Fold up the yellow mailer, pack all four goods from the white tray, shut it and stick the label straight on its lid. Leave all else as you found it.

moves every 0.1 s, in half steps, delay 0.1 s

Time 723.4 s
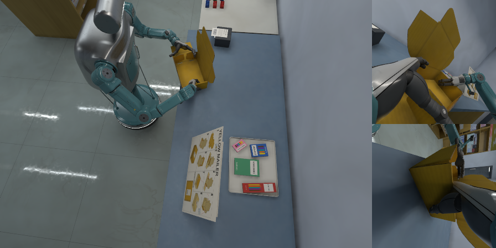C569 R514782420559580511482499598006t511547624i521567624m504568624e431763368 L487766474491510401401511510096t515536606i521370607m504370608e404782555

R502528504500492494500 L468496505
R502522504500492496500 L461494521
R502516504502492494500 L463494537
R500510504502492494500t505516494 L469496553
R500504502 L476496563
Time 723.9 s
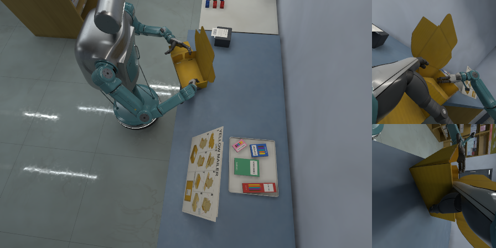C569 R514781421559580514478499598005t512549624i521569624m504570624e431762368 L477764481491510401401511510096t515536606i521370607m504370608e394778561

R494504500500502496500 L482494559
R484504498502508496500i500496499m500497499 L487496548
R478504497502510496500t504513495i500495499m500496499 L493498526
R478504497500512498500m500495499 L498500508
R480506497500514498500 L500502500
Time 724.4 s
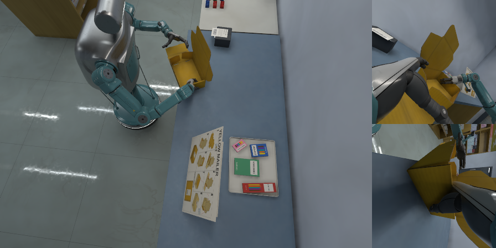C569 R511781421560579511483499599005t512550624i521569624m504571624e428764366 L474763491491510401401511510096t515536606i521370607m504370608e388775564

R480504497502514498500
R478504497502512498500
R478504497500512498500
R478504497500514498500
R478504499500514498500
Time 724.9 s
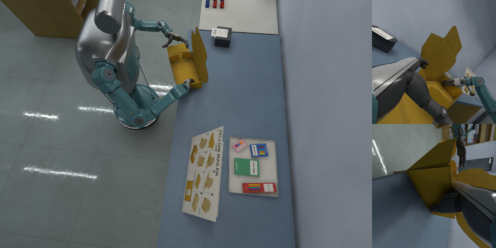C569 R505781420562579503496499600005t512550624i521569624m504571625e421767363 L474763491491510401401511510096t515536606i521370607m504370608e388775564

R478504497500514500500
R478504497500514500500
R480504497500514500500
R480502499500512498500
R488502498500508498500
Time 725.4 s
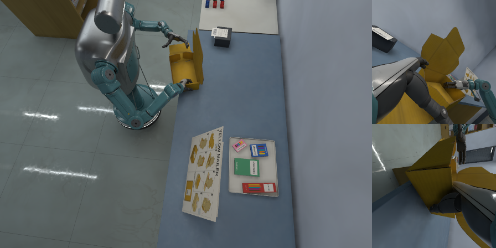C569 R500781419561579496507499600005t512550624i521569624m504571625e416769362 L474763491491510401401511510096t515536606i521370607m504370608e388775564

hold
hold
hold
R500502502500492500500t502506498i500498500m500497499 L493510524502488502500
R500500504500484500500t500499500i500499500m500499500 L483522550502478504500
R500498504500482500500i500501500m500501500 L476528567504470506500
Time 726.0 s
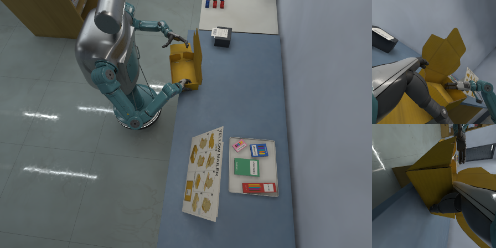C569 R499781419561579497506499600006t512549624i521569624m504571624e416769362 L474764495496510401401510505096t515536606i521370607m504370608e381773563

R502498504500482498500t500499500i500502500m500502500 L476530571504466508500
R500498504500480498500t500499499i500503500m500503500 L474532573504464508500
R500492504500482500500t500499499i500503500m500504500 L474532575504464506500
R500468502500488500500t502487499i500510501m500509501 L474532573502466508500
R500442502t503477499i500511501m500510501 L474532571502466508500
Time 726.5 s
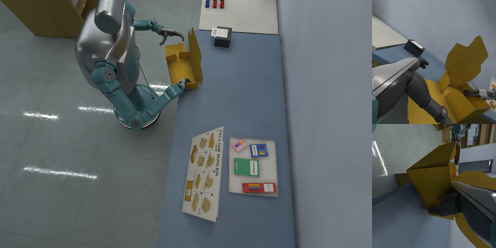C569 R499780421561579507490499599013t512545624i522572624m504575625e419766360 L468773514526515405404504474096t515536606i521370607m504370608e358766554

R500422502t503477500m500506500 L478528565504470506500e451478461
R498416508500500502500t501486501i500502500m500501500 L481522553504474504500e463474481
R489434538502500508500i500498500m500497500 L491514530e480480501
R480458571502498514500i500497500m500496500 L496506510500494502500e494492502
R472484593502496516500i500496500m500496500
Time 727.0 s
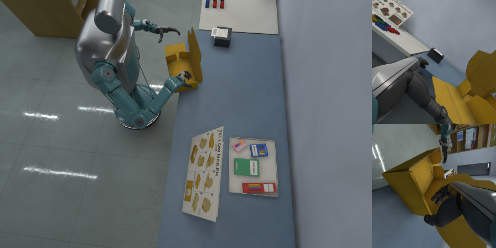C569 R497762426559581508489498599044t514522624i522580625m504581625e430760363 L464778527545518413411501454096t515536606i521370607m504370608e350761549

R472506593504496516500t501500500i500496500m500496500
R480540569504498512500i500495500m500495500 L500500500
R489570538502498508500i500495500m500495500
R494584514i500496500m500496500
R498582504
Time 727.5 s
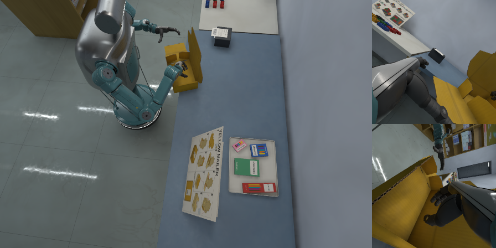C569 R491771444549586511486495599037t515522624i521574625m504574625e430765371 L464778527546518413411500454096t515536606i521370607m504370608e350761549

R500564502
R500544500
R500530500
R500528500
R500524498
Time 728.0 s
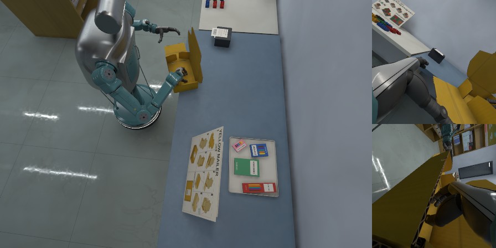C569 R491783444550586512486494599035t515521624i521571625m504572625e425769371 L464778527546518413411501454096t515536606i521370607m504370608e350761549

hold
hold
hold
Rt502505500i501497500m500498500
Rt502509498i501495499m500497499
Rt502512498i501493499m500496499 L504500500
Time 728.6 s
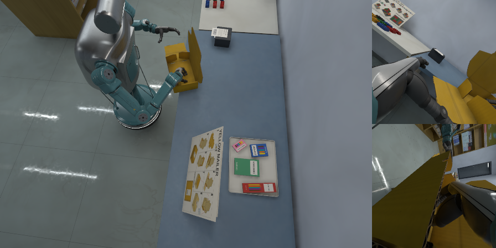C569 R491783444550585513486493599032t513524624i520571625m504571625e425769371 L464778527546518413411501454096t515536606i521370607m504370608e350761549

Rt502508499i501495500m500498500
Rt502501500i501497500
Rt501496501i501499500m500501500
Rt501495501i501500500m500502500
Rt501494501
Rt501493502i501501501
Lt501498502i500503503m500501501
Lt503492508i500509509m500507506
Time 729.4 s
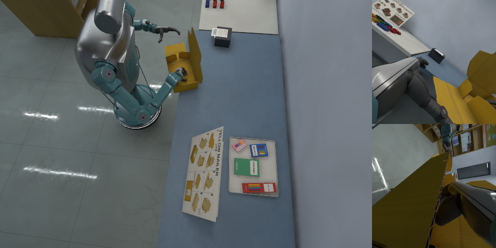C569 R491783445550585513486493599025t514530623i520570624m504570625e425770371 L464778527546518413411501454096t515536607i521371608m504370609e350761549

Lt499484513i500519514m500511509
Lt497482513i500518513m500520514
Lt500485509m500514510
Lt503490505i500508504
Lt501495502m500506503
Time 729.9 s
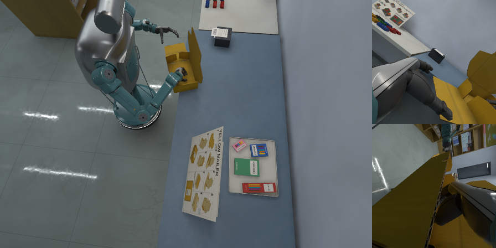C569 R491783445550585513486493599025t514530623i520570624m504570625e425770371 L464778527546518413411501454096t515516622i521390622m504389623e350761549

hold
Lt499497501i500508502m500506501
R502518498t501494501m500501500 Lt500492501i500513501m500510500
R502514500496502502500 Lt500489501i500515501m500512500
R508514500496508502500t501494501 Lt500488501i500511500m500513501
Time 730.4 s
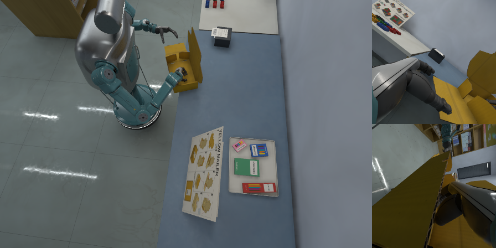C569 R491783445550586513486493599027t514528623i520569624m504571625e425770371 L464778527546518413411501454086t516505624i521407625m504402625e350761549

R514514496496512502500i501502501 L502500500500502500500t499488500i500505500m500513500
R520514493496514502500 L510502504500506500500t499495500i500504500m500505500
R522514493498516500500t501496501 L520506507500510500500t500496500i500503500m500505500
R522514493498516500500 L526508511500512500500t500499500i501500500m500501500
R522514493498516502500 L526506511500512500500t501490500i500505500m500504500
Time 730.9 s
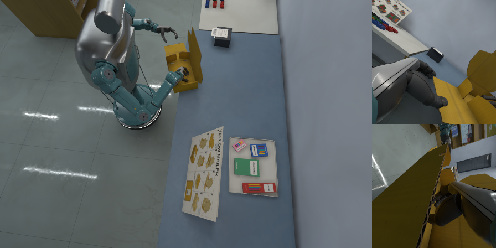C569 R494783444551586507498493600030t514526624i521570625m504571625e426770373 L467779529540518410409501459066t515495625i521414626m504413625e355764553

R524514493498516502500 L526506511500510500500t500499500i500501500m500501500
R522514491498516500500 L524506509498510502500t500495500i500504500m500503500
R522514491498516500500 L526506509500512502500t500502500i500499500m500500499
R522514493498516502500 L526506511500512500500t500501500m500499500
R522514493498516502500e498506518 L524508511500512500500m500499500
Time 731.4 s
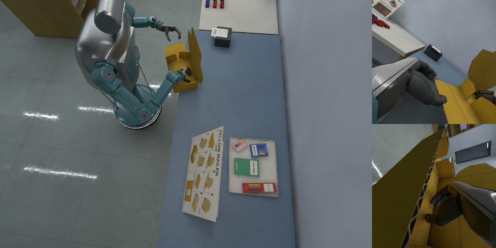C569 R499783443551586500511493599031t514525624i521571625m504571625e426771375 L473780531530518406405500469061t515491625i521416626m504415625e365767561

R520514493498516502500 L522506509500510500500
R514514494 L514504506
hold
hold
R504506496
R500498502500498500500t501496500i500503500m500502500
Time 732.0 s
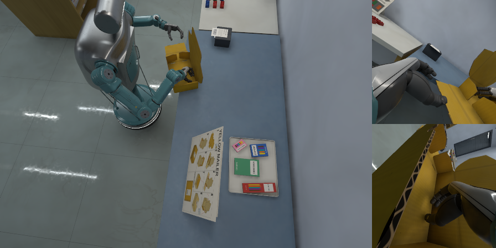C569 R501783443551586497518493598031t514525624i521571625m504571625e427771378 L475781533526517405404501474062t515492625i521415626m504414625e369768563

R494492518500492502500t501492500i500506500m500506500
R489490538498486506500t501491500i500508500m500508500
R485492554494482510500t500493500
R486494560492480512500
R487496556492480512500e541474531
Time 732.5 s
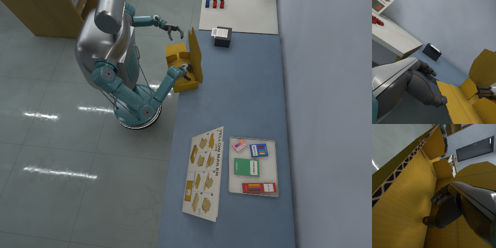C569 R498781451546589500507497600048t515515624i521579625m504579625e433768383 L476781533526518405404500474062t515492625i521415626m504414625e369768563

R493496548494482510500e541468519
R507498526496488506500e530474509
R520500503
R526500491
R526500489
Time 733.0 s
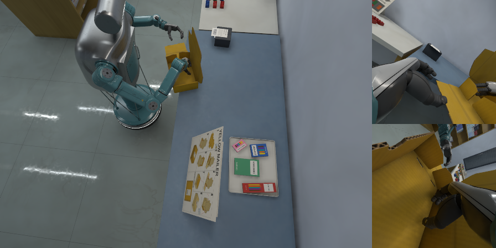C569 R499781459541591501497501600050t515514624i521579625m504579625e440763386 L476781533526518405404500474062t515492625i521415626m504414625e369768563

R526500489
R528500489m500500501
R528500489
R526500491
R526500491
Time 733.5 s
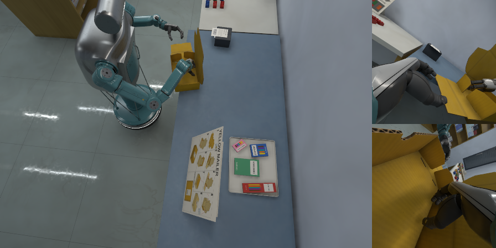C569 R506781456541591501497501600050t515514624i521579625m504580626e442760387 L476781533526518405404500474062t515492625i521415626m504414625e369768563

R528502491
R528502489
R522500489
R498498488
R474498485502504498500
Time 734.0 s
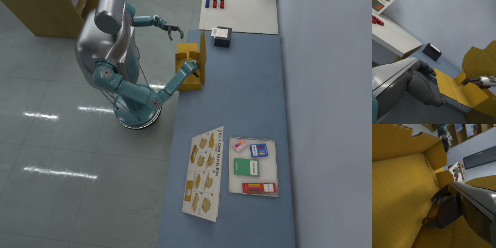C569 R513781454541591501496501600050t515514624i521579625m504580626e444758387 L476781533526518405404500474062t515492625i521415626m504414625e369768563

R457500471504508494500
R453502459506512490500
R451504455506514488500
R451504459506514490500
R463510469504510492500
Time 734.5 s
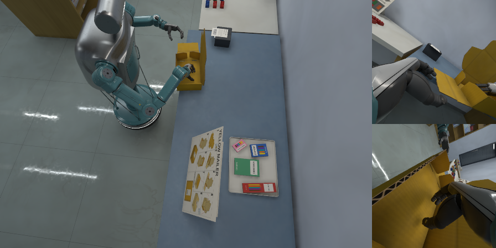C569 R501781445548588500506496600050t515514624i521579625m504579626e431766374 L476781533526518405404500474062t515492625i521415626m504414625e369768563

R477518479502506496500
R490524490
R496524496
R500522498
Rt503499501
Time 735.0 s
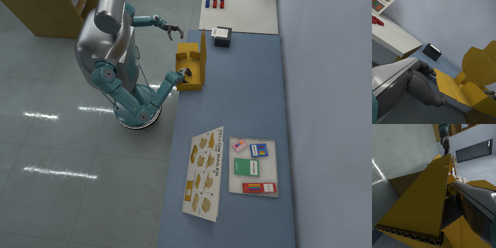C569 R497783441551586500510494599049t512515624i520579625m504579626e425769371 L475781533526518405404501474062t515492625i521415626m504414625e369768563

Rt504499501i502500501
Rt505499501
hold
Rt506499501i503501500 L500512494500498500500
R502522498 L492534486500492500500
Rt506499501 L487550476500486500500
